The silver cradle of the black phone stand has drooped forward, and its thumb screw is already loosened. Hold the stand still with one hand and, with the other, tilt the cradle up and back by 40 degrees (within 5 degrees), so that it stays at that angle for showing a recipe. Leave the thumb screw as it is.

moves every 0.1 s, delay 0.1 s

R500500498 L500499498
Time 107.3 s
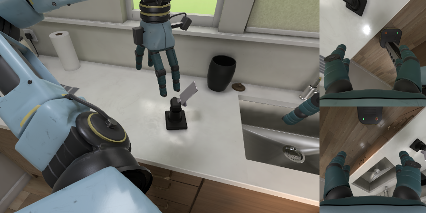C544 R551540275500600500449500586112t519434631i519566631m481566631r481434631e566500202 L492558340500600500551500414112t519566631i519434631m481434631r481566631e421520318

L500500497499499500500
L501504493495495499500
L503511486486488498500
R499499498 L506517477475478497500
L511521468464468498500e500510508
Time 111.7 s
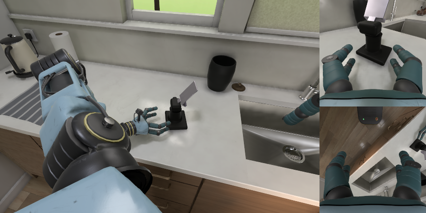C544 R551540275500600500449500586112t519434631i519566631m481566631r481434631e566500201 L495639376583517553553500415088t519552631i519448631m481448631r481552631e431556338

hold
L499498497
hold
hold
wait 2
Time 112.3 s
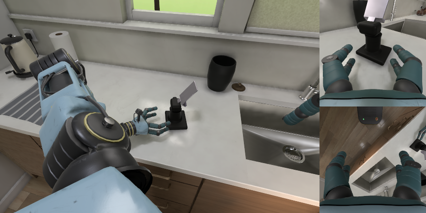C544 R551540275500600500449500586112t519434631i519566631m481566631r481434631e566500201 L495639375583517553553500415088t519552631i519448631m481448631r481552631e431555338

R506508504504500500500t500512500i500488500m500488500r500512500 L504500501t500496500i500505500m500505500r500495500
R514517510508501500500 L509501504
R525529519513501499500t500511500i500489500m500489500r500511500 L515502507t500496500
R532536525517500498500t500510499i500490499m500490499r500510499e520514492 L518503509t500497500i500506500m500506500r500494500
R535541529520499497500t500511500i500490500m500490500r500510500e522516492 L519503510t500488500i500519500m500519500r500481500
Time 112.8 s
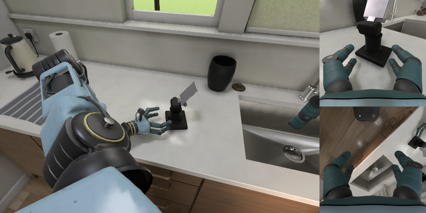C544 R558548281501599512450490586089t519448631i519553632m481553632r481447632e572504200 L499640378583517552553500415079t519548631i519453631m481453631r481547631e433557339

R534543531521497497500t500511500i500489500m500489500r500511500e522518492 L518502510t500496500i500507500m500507500r500493500
R531543533522496496500t500512500i500489500m500489500r500511500e521521495 L517501509t500501500i500496500m500496500r500504500
R529543534522495495500t500511500i500489500m500489500r500511500e520522498 L515501508
R524542534522493495500t500511500i500489500m500489500r500511500e518523501 L514501508
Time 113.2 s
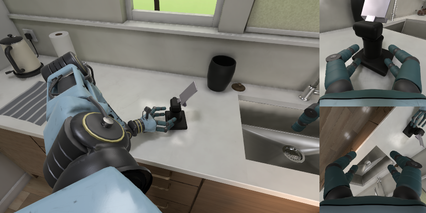C544 R568561292503594533447474581066t519460631i519542631m481542631r481458631e579510198 L504641381583517552553500415069t519544631i519459631m481459631r481541631e436559341

R520541534522492495500t500505500i500490500m500490500r500510500e516523503 L514501508t500501500i500500499m500500499r500500499
R514539534522490495500t500505500i500495500m500495500r500505500 L513501507t500491499i500515499m500515499r500485499
R508537533521489495500t500501500i500499500m500499500r500501500 L511500505t500496500i500504500m500504500r500496500
R500535532520488495500t500508498i500491498m500491498r500509498 L508500504t500494500i500510500m500510500r500490500
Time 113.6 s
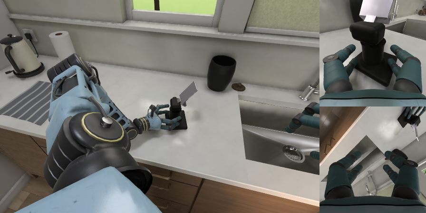C544 R575575305504583555438459567048t519468631i519533631m481533631r481467631e584518200 L509642384583517552553500415066t519542631i519460631m481460631r481540631e438561342

R494534531519487496500t500501500i500499500m500499500r500501500 L505499503t500499500i500498500m500498500r500502500
R488532530519486496500t500507499i500489498m500489498r500511498e506525517
R483531528518485497500t500497500i500501500m500501500r500499500e503524519 L501499499t500495500i500505500m500505500r500495500
R477529526518484498500t500498500 Li500505500m500505500r500495500
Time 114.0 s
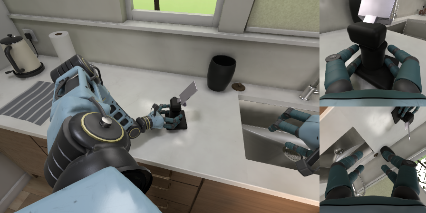C544 R573586317498569572427450546038t519473631i519527631m481527631r481473631e586527205 L511642385583517553553500415062t519540631i519462631m481462631r481538631e439561342

R473528524517484499500 Lt500495500
R468527522517483500500 Lt500495500i500505500m500501500r500499500
R464525520516483500500 L500499499t500495500i500501500m500499500
R464522517514484501500 Lt500494499i500510499m500511499r500489499
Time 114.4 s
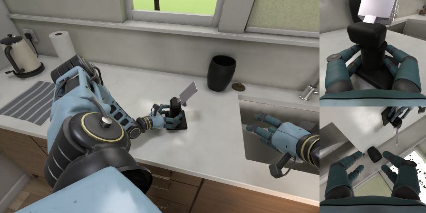C544 R564596326484554582420444521043t519470631i519529631m481529631r481471631e587538211 L511642385583517553553500415053t519535631i519466631m481465631r481535631e439561342

R467517513512486501500 Lt500481495i500530491m500531491r500469491
R473512509510489501500 Lt500470489i500546479m500547479r500454480
R480509505507492501500 Lt500467488i500549476m500549476r500452477
R488504502 Lt500468488
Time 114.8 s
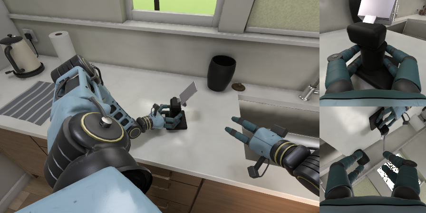C544 R552602331469542585419442499043t519470631i519530631m481530631r481470631e585546216 L511642385583518553553500415048t519532630i519468631m481467631r481532631e439561342

hold
hold
Li500548476
hold
hold
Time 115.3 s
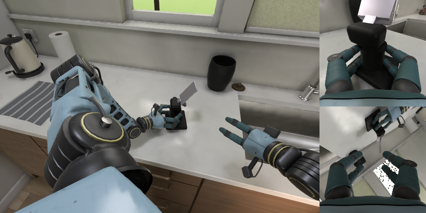C544 R551602332467541585419441497043t519470631i519530631m481530631r481470631e584546217 L511642385583518552553500415048t519532630i519468631m481467631r481532631e438561342

hold
R498499497
hold
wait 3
Rt500502500i500496500m500496500r500504500 L500493496
